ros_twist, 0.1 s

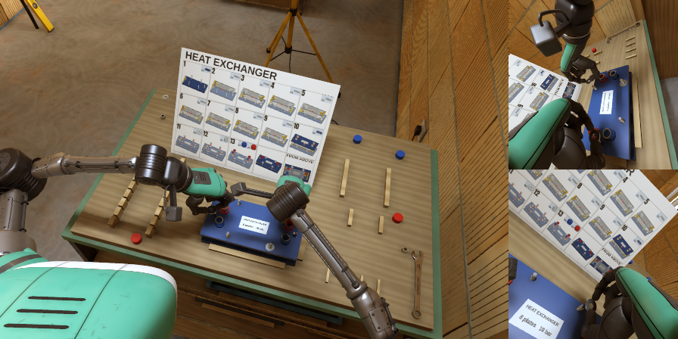R 541 -62 109, 0 0 -100, 97 26 0, 7, tips 18 31 107, 19 61 108, 6 45 63, -10 43 56, -22 42 50. L 436 71 133, -1 1 -100, -75 67 1, 8, tips 18 -31 107, 18 -62 108, 7 -45 63, -10 -42 56, -22 -42 51. Base. Camera 83 -211 907, 53 27 -81, 49 -87 4

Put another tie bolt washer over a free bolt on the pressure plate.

right_twist: {linear: {x: 0.000, y: 0.000, z: 0.000}, angular: {x: 0.00, y: 0.00, z: 0.00}}
right_gripper: {position: 0.000}
right_thumb: {thumb_x: 0.000, thumb_y: 0.000, thumb_z: 0.000}
right_index: {index_x: 0.000, index_y: 0.000, index_z: 0.000}
right_middle: {middle_x: 0.000, middle_y: 0.000, middle_z: 0.000}
right_ring: {ring_x: 0.000, ring_y: 0.000, ring_z: 0.000}
right_little: {little_x: 0.000, little_y: 0.000, little_z: 0.000}
left_twist: {linear: {x: -0.014, y: -0.152, z: -0.087}, angular: {x: -0.01, y: -0.01, z: -0.15}}
left_gripper: {position: 0.000}
left_thumb: {thumb_x: 0.000, thumb_y: 0.000, thumb_z: 0.000}
left_index: {index_x: 0.000, index_y: 0.000, index_z: 0.000}
left_middle: {middle_x: 0.000, middle_y: 0.000, middle_z: 0.000}
left_ring: {ring_x: 0.000, ring_y: 0.000, ring_z: 0.000}
left_little: {little_x: 0.000, little_y: 0.000, little_z: 0.000}
cmd_vel: {linear: {x: 0.000, y: 0.000}, angular: {z: 0.00}}
